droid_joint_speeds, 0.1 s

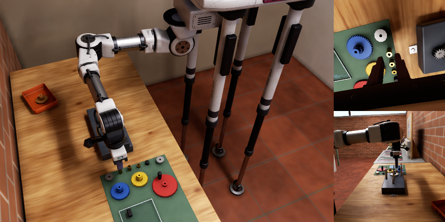R joints 4 95 -94 103 94 -85 92, 578 371 920, 0 0 -100, 12 -99 0, 24. Torso joints 660. Base. Camera 592 1016 1850, -20 -66 -73, -96 28 1

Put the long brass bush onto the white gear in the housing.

[-0.01, -0.01, -0.01, -0.01, -0.01, 0.01, 0.00, 0.78, 0.002, 0.000, 0.000, 0.00]
